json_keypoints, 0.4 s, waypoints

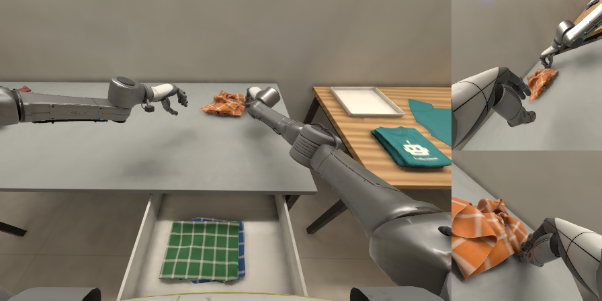R 955 -129 821, 40 9 -91, 89 21 41, 0, tips 17 41 136, 26 55 136, 6 54 137, -11 51 131. L 754 199 933, 29 -23 -93, -72 58 -37, 37, tips 14 -24 134, 25 -77 135, 6 -77 135, -11 -78 131. Base. Head 0 49. Camera 135 1 1363, 66 0 -75, 0 -100 0
{"right": {"points": [907.1, -139.6, 930.9, 946.3, -130.9, 817.4, 964.1, -126.8, 825.6], "thumb": [16.8, 41.1, 135.7], "index": [26.4, 54.9, 135.9], "middle": [6.2, 53.8, 136.6], "ring": [-11.4, 51.3, 130.9]}, "left": {"points": [718.8, 227.0, 1044.2, 733.1, 215.4, 922.3, 774.0, 182.4, 943.3], "thumb": [14.3, -24.4, 134.0], "index": [24.7, -77.0, 135.2], "middle": [6.3, -77.3, 135.0], "ring": [-11.5, -77.6, 131.2]}, "base": [0.0, 0.0, 0.000], "head": [-0.001, 0.849]}

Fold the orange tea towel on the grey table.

{"right": {"points": [904.3, -144.1, 943.6, 943.4, -135.4, 830.0, 961.2, -131.3, 838.2], "thumb": [19.7, 64.1, 126.9], "index": [22.5, 42.8, 130.9], "middle": [6.1, 46.3, 132.6], "ring": [-11.4, 51.8, 130.9]}, "left": {"points": [719.2, 227.0, 1044.0, 733.5, 215.5, 922.1, 774.3, 182.5, 943.1], "thumb": [14.0, -24.6, 133.9], "index": [25.3, -77.7, 135.7], "ring": [-11.5, -77.3, 130.9]}, "base": [0.2, -0.1, 0.000], "head": [0.000, 0.849]}
